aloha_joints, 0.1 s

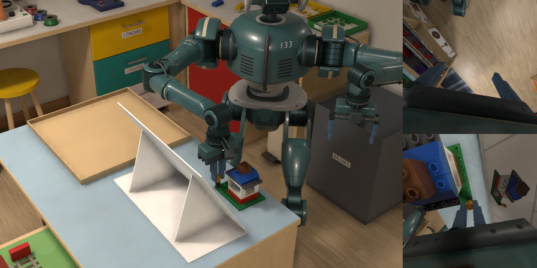R joints 92 22 -91 74 -88 90 9, 543 -97 49, 0 1 -100, 70 -72 0, 14. L joints 108 65 -94 115 -77 98 -129, 393 282 131, 0 0 -100, 0 100 0, 110. Torso joints 271. Base. Camera 1854 100 1079, -82 -15 -55, -18 98 0
[1.893, 1.132, -1.638, 2.016, -1.349, 1.714, -2.245, 1.00, 1.600, 0.377, -1.581, 1.299, -1.544, 1.573, 0.153, 0.13, 0.271, 0.000, 0.000, 0.000]

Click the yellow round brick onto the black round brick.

[1.893, 1.131, -1.638, 2.015, -1.349, 1.714, -2.246, 1.00, 1.592, 0.379, -1.585, 1.302, -1.549, 1.565, 0.154, 0.00, 0.271, 0.000, 0.000, 0.000]
